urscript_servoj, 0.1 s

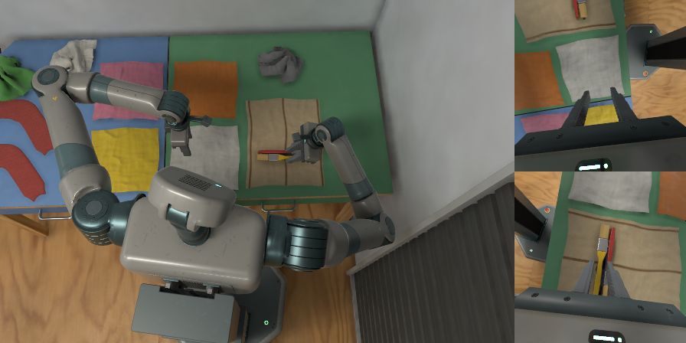R joints 18 37 -25 116 64 -97 -56, 477 -201 865, -1 41 -91, 99 13 5, 30. L joints 81 38 -88 137 82 -92 16, 410 137 1016, 0 0 -100, -99 -13 0, 50. Torso joints 807. Base. Camera -131 -153 2357, 34 4 -94, 13 -99 1
servoj([0.3177, 0.6414, -0.4339, 2.0298, 1.1089, -1.6855, -0.9702]) # right
rq_move(196) # right
servoj([1.4063, 0.6605, -1.5394, 2.3850, 1.4277, -1.6131, 0.2835]) # left
rq_move(155) # left
set_torso([0.807])
set_base([0.000, 0.000, 0.0000])

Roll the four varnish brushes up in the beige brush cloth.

servoj([0.3187, 0.6377, -0.4249, 2.0370, 1.1104, -1.6982, -0.9667]) # right
servoj([1.4195, 0.6606, -1.5413, 2.3877, 1.4384, -1.6101, 0.2865]) # left
set_torso([0.830])
